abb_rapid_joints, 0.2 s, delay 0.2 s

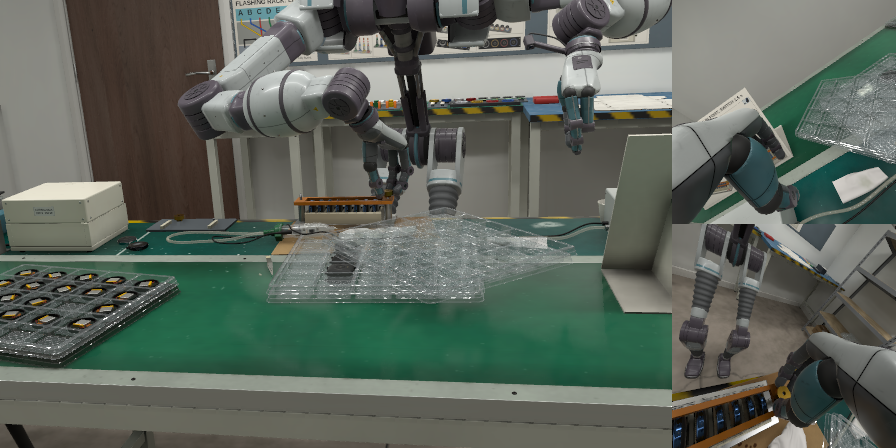R joints 86 25 -75 105 97 -86 -71, 500 81 87, 1 0 -100, -84 55 -1, 17, tips 22 40 153, 34 77 155, 9 78 154. L joints 64 95 -48 127 55 -54 57, 580 480 208, 1 0 -100, -98 -17 -1, 30, tips 22 -23 153, 22 -93 155, 9 -54 92. Torso joints 441. Base. Camera 1962 519 441, -90 -35 -27, -34 94 -6
T_ROB_R: MoveAbsJ [85.7,24.8,-74.7,105.4,97.5,-85.7,-70.9], vmax, fine, tool0;
T_ROB_R: g_MoveTo 17.5;
T_ROB_R: Set_thumb [21.7,39.6,153.3];
T_ROB_R: Set_index [33.5,77.0,154.9];
T_ROB_R: Set_middle [9.0,77.9,154.4];
T_ROB_L: MoveAbsJ [63.7,95.3,-48.0,127.0,55.2,-53.9,57.0], vmax, fine, tool0;
T_ROB_L: g_MoveTo 29.8;
T_ROB_L: Set_thumb [21.7,-23.3,153.2];
T_ROB_L: Set_index [21.7,-92.5,154.8];
T_ROB_L: Set_middle [8.5,-54.5,92.4];
Set_torso [440.6];
Set_base [0.0,0.0,0.0];

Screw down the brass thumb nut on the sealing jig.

T_ROB_R: MoveAbsJ [82.5,30.2,-72.6,112.0,89.0,-73.7,-48.7], vmax, fine, tool0;
T_ROB_R: g_MoveTo 2.0;
T_ROB_R: Set_thumb [21.6,45.2,152.3];
T_ROB_R: Set_index [33.0,73.4,154.2];
T_ROB_R: Set_middle [8.9,74.1,153.0];
T_ROB_L: MoveAbsJ [63.6,95.3,-48.0,126.9,55.2,-53.8,57.0], vmax, fine, tool0;
T_ROB_L: g_MoveTo 30.1;
T_ROB_L: Set_thumb [21.6,-23.4,153.2];
T_ROB_L: Set_index [21.6,-92.4,154.9];
T_ROB_L: Set_middle [8.4,-54.0,91.9];
Set_base [-0.1,0.0,0.0];
